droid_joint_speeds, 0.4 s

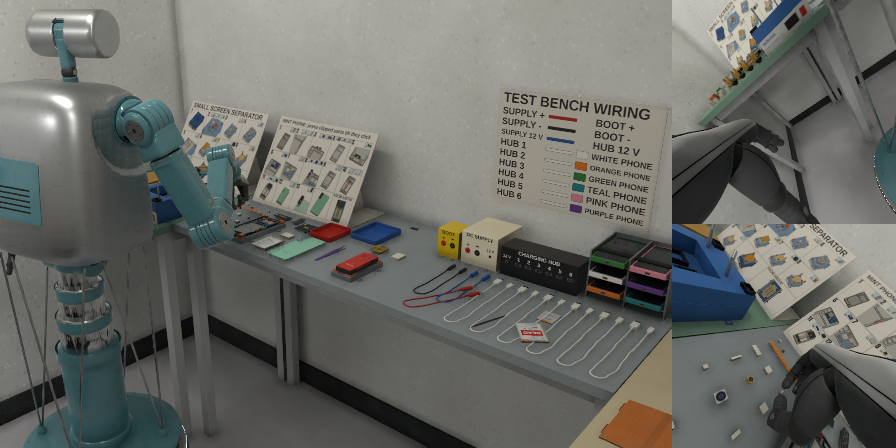R joints 17 22 -19 120 13 -85 22, 470 -195 841, 0 1 -100, 99 11 0, 5, tips 18 33 106, 18 61 108, 6 44 75. L joints -66 -9 23 128 60 -29 -56, 80 305 720, 0 0 -100, -100 -1 0, 96, tips 15 12 123, 21 -106 124, 4 -106 125. Torso joints 297. Base. Camera -1157 -1361 1543, 83 42 -36, 45 -89 -1

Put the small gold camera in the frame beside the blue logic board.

[0.10, -0.33, -0.34, -0.13, -0.76, -0.34, 0.73, 0.95, 0.000, 0.000, 0.000, 0.000, 0.000, 0.000, 0.000, 0.000, 0.000, 0.00, 0.00, 0.00, 0.01, 0.00, 0.00, 0.00, 0.00, 0.000, 0.000, 0.000, 0.000, 0.000, 0.000, 0.000, 0.000, 0.000, -0.001, 0.000, 0.000, 0.000]
